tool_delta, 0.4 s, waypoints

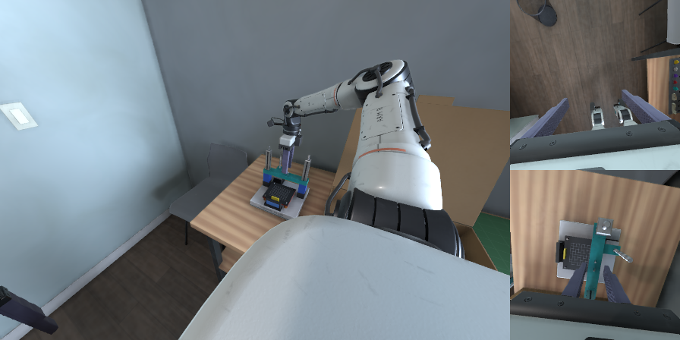R 141 423 633, 0 100 0, 48 0 88, 41. L -402 399 32, 0 100 0, 50 0 87, 128. Base. Head -60 34. Camera 591, 0 57 82, 100 0 0

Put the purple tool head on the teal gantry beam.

R426499468500500500515 L500500500 B500500500 E501500
